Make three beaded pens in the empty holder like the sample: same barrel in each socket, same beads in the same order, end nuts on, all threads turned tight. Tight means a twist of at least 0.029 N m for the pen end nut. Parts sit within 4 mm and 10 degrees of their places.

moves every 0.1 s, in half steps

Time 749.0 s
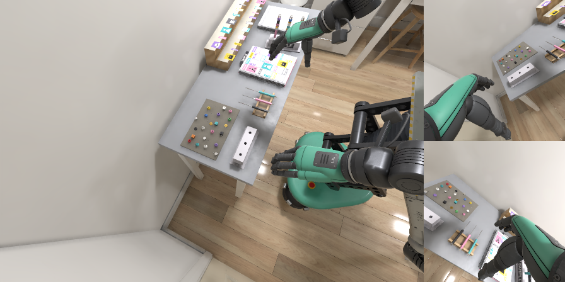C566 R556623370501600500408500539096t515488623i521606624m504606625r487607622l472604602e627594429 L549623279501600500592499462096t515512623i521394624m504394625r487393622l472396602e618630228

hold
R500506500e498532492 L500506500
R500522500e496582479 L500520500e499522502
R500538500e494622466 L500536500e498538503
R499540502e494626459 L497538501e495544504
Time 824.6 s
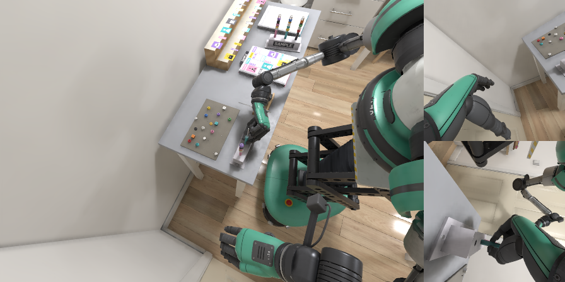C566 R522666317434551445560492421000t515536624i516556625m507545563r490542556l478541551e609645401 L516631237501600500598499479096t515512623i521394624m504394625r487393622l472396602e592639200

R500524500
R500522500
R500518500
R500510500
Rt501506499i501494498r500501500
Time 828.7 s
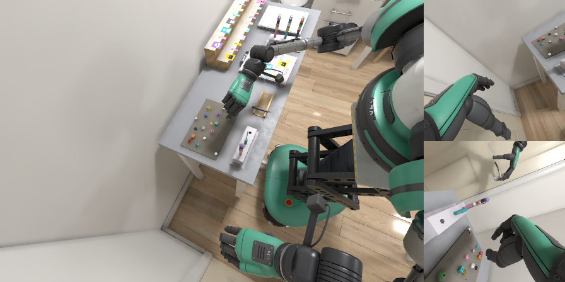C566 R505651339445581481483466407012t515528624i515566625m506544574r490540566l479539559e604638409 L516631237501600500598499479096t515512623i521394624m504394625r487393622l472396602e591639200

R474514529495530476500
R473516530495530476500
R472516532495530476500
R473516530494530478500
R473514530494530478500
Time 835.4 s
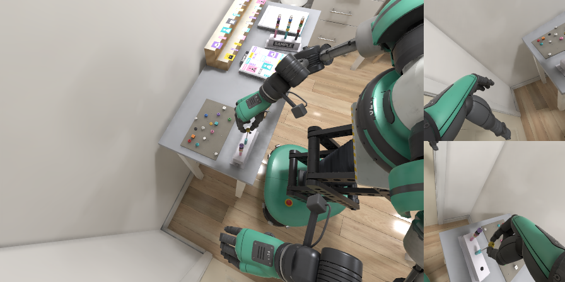C566 R520641317502600491403500477004t515533624i516559626m506544566r490541559l479541553e581641385 L516631237501600500598499479096t515512623i521394624m504394625r487393622l472396602e591639200

R502506501
R502508501
R500508500
R500508500
R500508500
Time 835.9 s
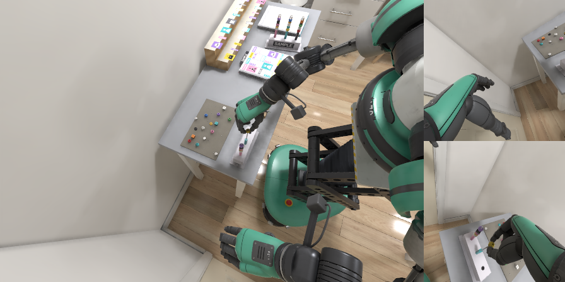C566 R520643317502600491403500477004t515533624i516559626m506544566r490541559l479541553e582642386 L516631237501600500598499479096t515512623i521394624m504394625r487393622l472396602e591639200

hold
hold
hold
R500516500
R500534500
R500548500
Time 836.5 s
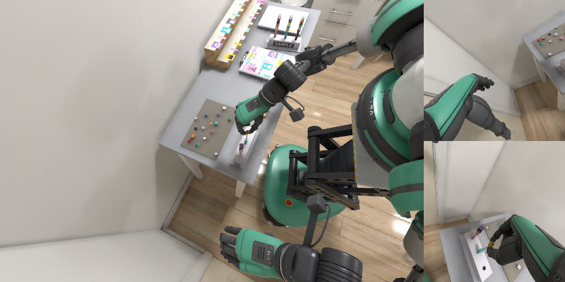C566 R520647317502600491403500477004t515533624i516559626m506544566r490541559l479541553e584643387 L516631237501600500598499479096t515512623i521394624m504394625r487393622l472396602e591639200

R500552500
R500550500
R500542500t501505499i501495498
R500526500t500502500i500498500
R499512502t500499500i500501500
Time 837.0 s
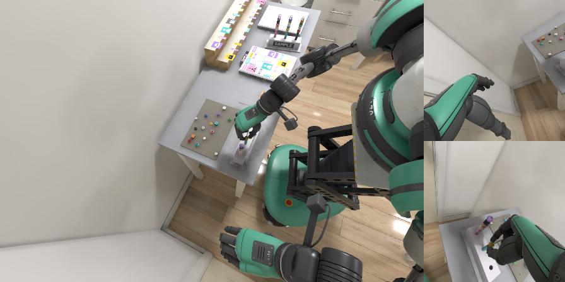C566 R520658317502600491403500477004t515532624i516559626m506544566r490541559l479541553e590646388 L516631237501600500598499479096t515512623i521394624m504394625r487393622l472396602e591639200

R500502500500502500500t500499500i500502500
Rt500498500i500502500
Rt500498500i499503500
R500500500t500496500i499506500m500500501r500500501l500500501
Rt500497500m500500502r500500502l500498503
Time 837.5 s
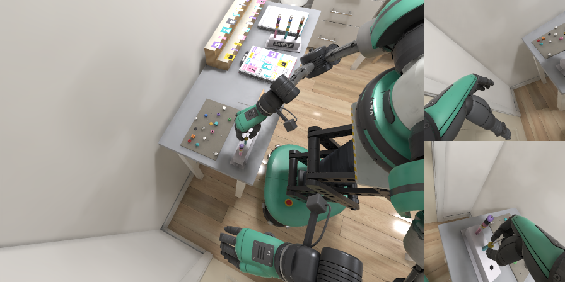C566 R520658317502600491403500478009t515529624i515562626m506544566r490541559l479541553e590646388 L516631237501600500598499479096t515512623i521394624m504394625r487393622l472396602e591639200

R500490500t500499500
R502472501m500500502r500500502l501499503
R500444500m500500502r500500502l501499502
R500418500m500500502r500500502l501500502
R485416502500492500500m500500502r500500502l500500502
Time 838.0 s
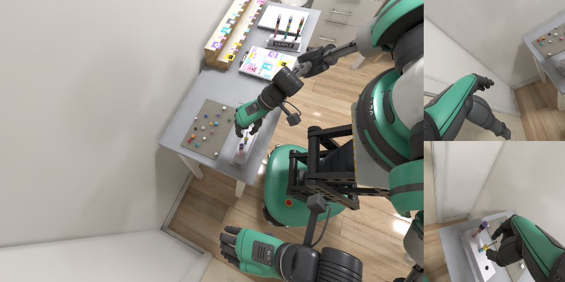C566 R520648317502600491403500478012t515528624i515566626m507544570r490541563l479539558e585644386 L516631237501600500598499479096t515512623i521394624m504394625r487393622l472396602e591639200

R455436506500482500500m500500502r500500502
R423470508500472500500m500500502r500500502l500500502
R403500510500466500500m500500502
R395526512500466500500m500500502r500499501
R397544513499470502500m500500502r500499501
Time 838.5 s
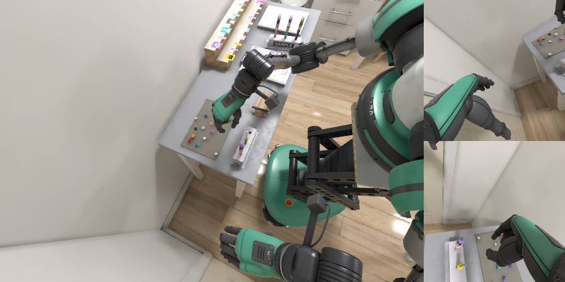C566 R501642319505600492410501456012t515528624i515567626m507544572r490541565l478539560e574636384 L515631237501600500598499479096t515512623i521394624m504394625r487393622l472396602e591639200

R402556512501474503500
R409568509501478503500e472472488
R414574507499482502500e469468489
R415576510498484503500e468470476
R427572510499486502500
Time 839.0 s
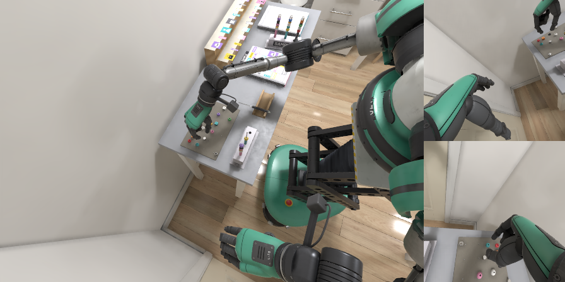C566 R478659322506600493421501439012t515528624i515567626m507544574r490540566l479539560e565628380 L516631237501600500598499479096t515512623i521394624m504394625r487393622l472396602e592639200

R445566507501490503500
R467560504501494503500
R485554502
R496540502
R502520501
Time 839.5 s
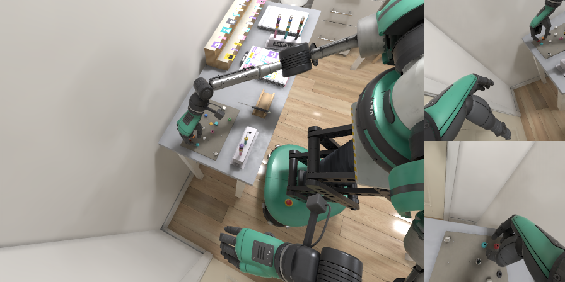C566 R470673323506600493424500435012t515528624i515566626m507544574r490540566l479539560e562627373 L516631237501600500598499479096t515512623i521394624m504394625r487393622l472396602e592639200

hold
hold
R500500500
hold
R502504497
R504512493
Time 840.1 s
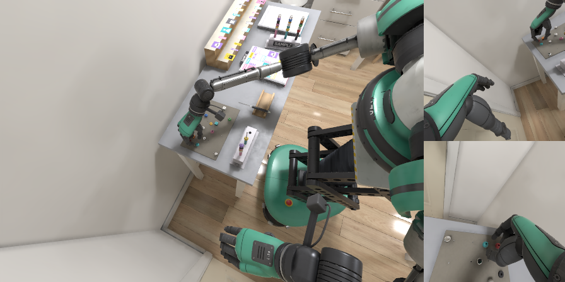C566 R471674323506600493424500435012t515528624i515566626m507544574r490540566l479539560e563627373 L516631237501600500598499479096t515512623i521394624m504394625r487393622l472396602e592639200

R504520489
R503522490
R503520495
R501518498
R500514500t500505500i500493500
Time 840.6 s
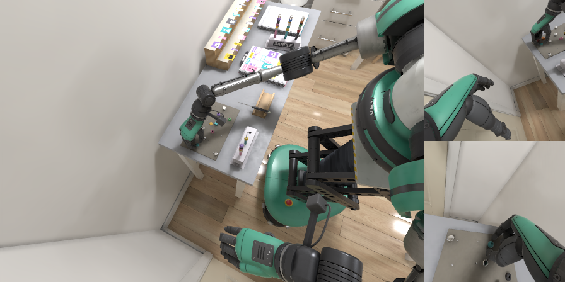C566 R471679321506600493424500435012t515528624i515566626m507544574r490540566l479539560e563629371 L516631237501600500598499479096t515512623i521394624m504394625r487393622l472396602e592639200

R500510500
Rt500505500i500493500
Rt500505500i501492500
Rt500505500i501492499
R502504501t500501499i501495498
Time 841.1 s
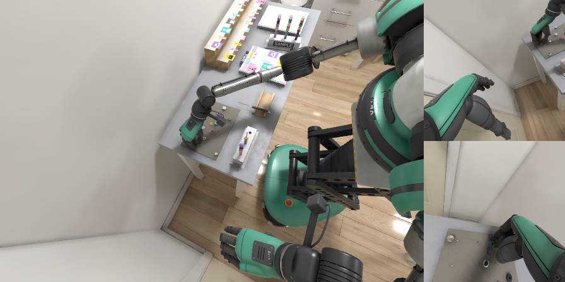C566 R471680321505600493424500435003t515533625i515559627m507544574r490540566l479539560e563629371 L516631237501600500598499479096t515512623i521394624m504394625r487393622l472396602e592639200

Rt501506498i502492497m500500499r500500499l500500498
Rm500500497r500500497l501500497
hold
Rm500500497r500500497l501501497
Ri500493498m500500497r500500497
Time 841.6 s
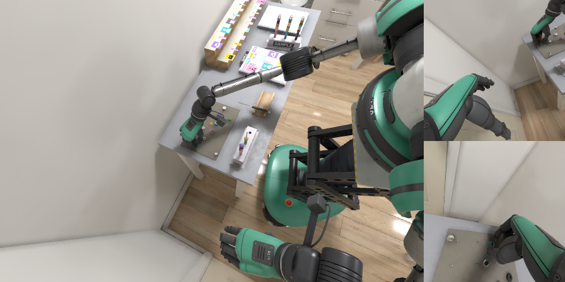C566 R471680321506600493424500435003t515533624i516558626m507544570r490540563l479539556e563629371 L516631237501600500598499479096t515512623i521394624m504394625r487393622l472396602e592639200

R502494501
R502480501m500500497r500501498l500501498
R506464501500502500500
R517454499500506500500
R533446499500512500500m500500499r500501498l500500499
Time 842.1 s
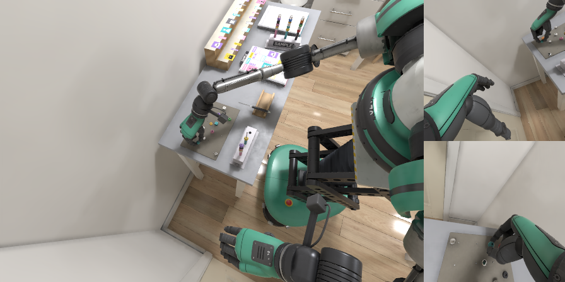C566 R473673321505600493422500437003t515533625i516558626m507544567r490541560l479541554e564629373 L515631237501600500598499479096t515512623i521394624m504394625r487393622l472396602e592639200

R550436497500516500500
R562432497500520500500
R568430496499522497500
R570428495499524497500
R569428494501524498500
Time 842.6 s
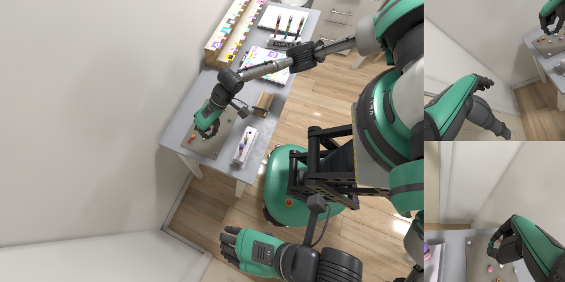C566 R489655320503600492412499453003t515533625i516558626m507544567r490542559l478540553e571634383 L516631237501600500598499479096t515512623i521394624m504394625r487393622l472396602e592639200

R568428496501522498500
R568428496499522497500
R572434496499522497500
R577444495501520498500
R580462494501518498500e508502510
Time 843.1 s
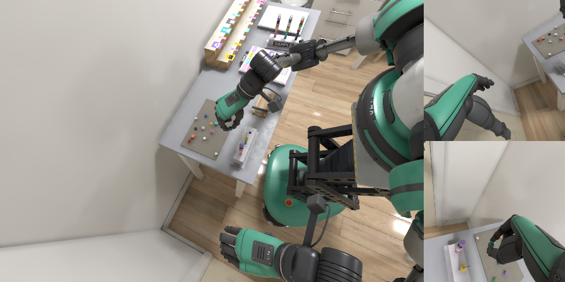C566 R507639318502600491404499471003t515533625i516558626m507544567r490542559l478540553e574635386 L516631237501600500598499479096t515512623i521394624m504394625r487393622l472396602e592639200

R580478494501514498500t502507498i501494498
R568496496501510498500
R544508496501506498500
R523518497
R510522499
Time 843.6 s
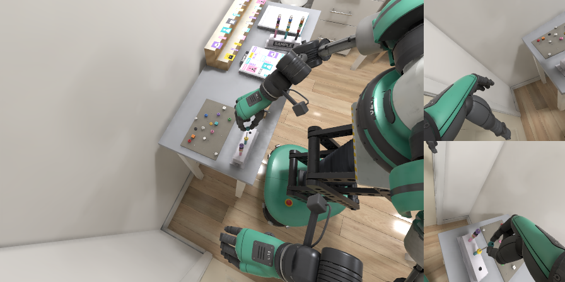C566 R520639317502600492403500477003t516534624i516558626m507544567r490542559l478540553e578638388 L516631237501600500598499479096t515512623i521394624m504394625r487393622l472396602e592639200

R502518501
hold
hold
hold
R499502497
R499506497
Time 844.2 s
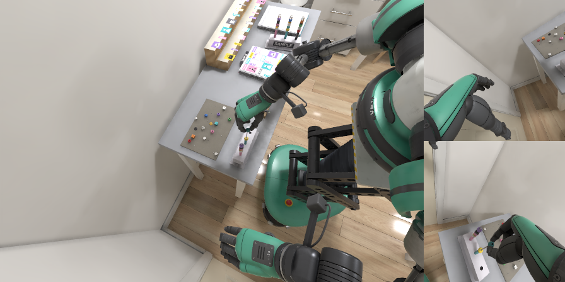C566 R520641317502600492403500477003t516534624i516558626m507544567r490542559l478540553e579638389 L516631237501600500598499479096t515512623i521394624m504394625r487393622l472396602e592639200

R498508499
R500508500
R500508500
R500508500
hold
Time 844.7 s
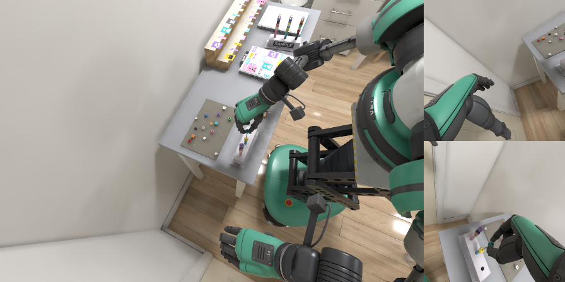C566 R520643317502600492403500477003t516534624i516558626m507544567r490542559l478540553e580639389 L516631237501600500598499479096t515512623i521394624m504394625r487393622l472396602e592639200

hold
R502500501
hold
R500502500
R500512500
R500524500
R502536501
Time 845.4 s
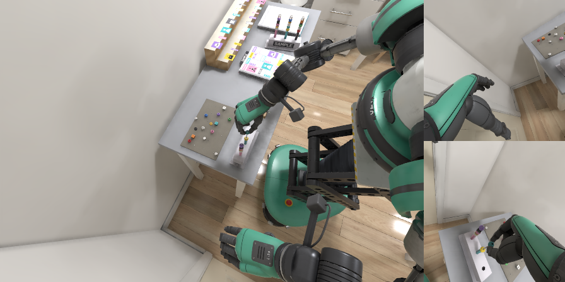C566 R520646317502600492403500477003t516534624i516558626m507544567r490542559l478540553e582640390 L516631237501600500598499479096t515512623i521394624m504394625r487393622l472396602e592639200

R500540500
R500540500
R500532500t501505499i501495499
R502520501t500502500i500498500
Rt500499500i500501500
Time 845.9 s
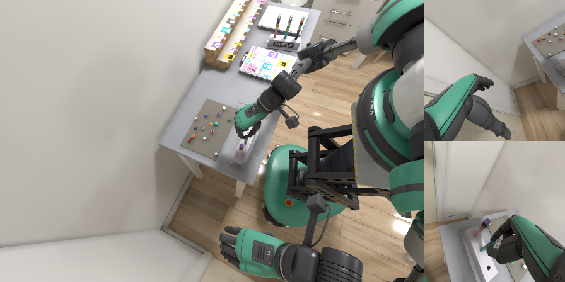C566 R520655317502600492403500477003t516533625i516559626m507544567r490542559l478540553e586642391 L516631237501600500598499479096t515512623i521394624m504394625r487393622l472396602e592639200

R500502500t500499500
Rt500498499i500502499
Rt500498500i499503500
Rt500494500i499507500m500500501r500500501l500500501
Rt500496500i499506500m500499503r500500503l500500502
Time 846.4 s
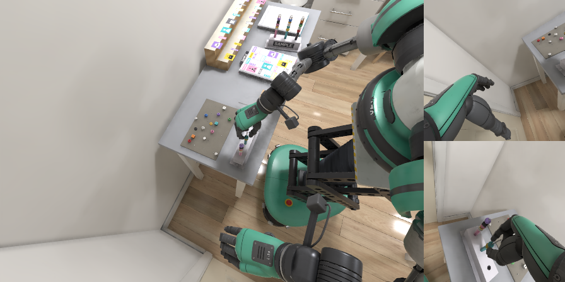C566 R520655317502600492403500477008t515530625i515562626m507544567r490542559l478540554e586642391 L516631237501600500598499479096t515512623i521394624m504394625r487393622l472396602e592639200

R500496500t500498500m500500505r500500504
R500482500i500501500m499500505r500500504
R500462500m499500504l500500502
R502436501r500500502
R499424506500502500500t500501500i500498500m500500502r500500502
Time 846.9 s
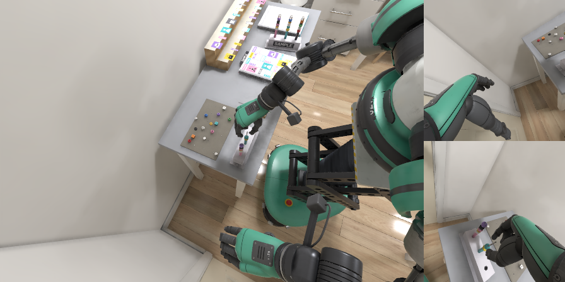C566 R520648317502600492403500477012t515528624i515567626m506543573r490541564l478540557e583641390 L516631237501600500598499479096t515512623i521394624m504394625r487393622l472396602e592639200

R487452534500514500500l500500502
R476496565500526500500r500499501
R470532587498534499500r500499501
R467546590498534499500l501499501
R466552589500534500500l501499501
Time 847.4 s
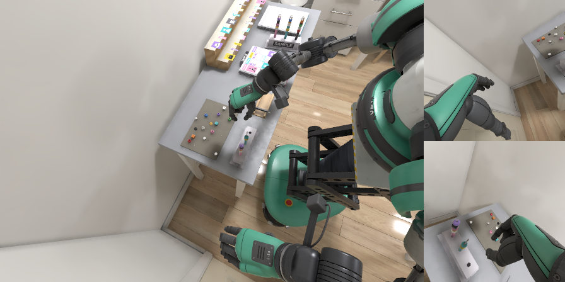C566 R514647333500600490400500498011t515529624i515565626m506543574r490540566l478540559e587640395 L516631237501600500598499479096t515512623i521394624m504394625r487393622l472396602e592639200

R466550589502534501500e536500533
R466550589500536500500e532498528
R467550587500536500500
R467550587500534500500
R469550584502532501500
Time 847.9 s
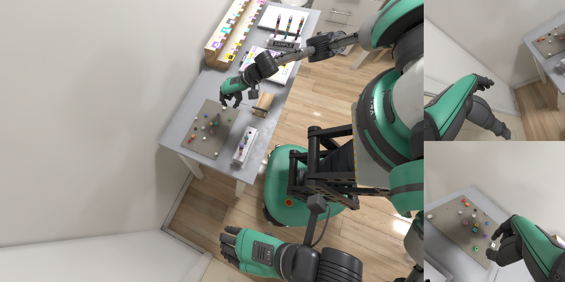C566 R506660355498600491404500528011t515529625i515565626m506543574r490540566l479539559e595640401 L516631237501600500598499479096t515512623i521394624m504394625r487393622l472396602e592639200

R476550565500526500500
R483548544500518500500
R492546521
R498540508502504501500
R500526500
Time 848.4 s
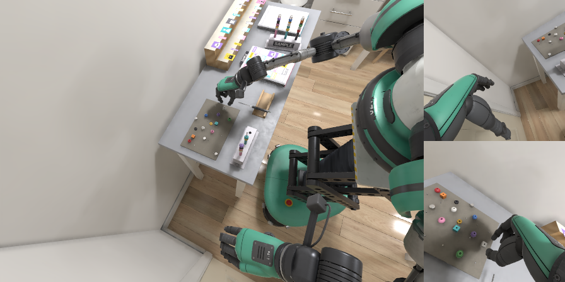C566 R502672366497600492409500541011t515529625i515565626m506543574r490540566l479539559e599642401 L516631237501600500598499479096t515512623i521394624m504394625r487393622l472396602e592639200

hold
hold
hold
R497506493
R493514489
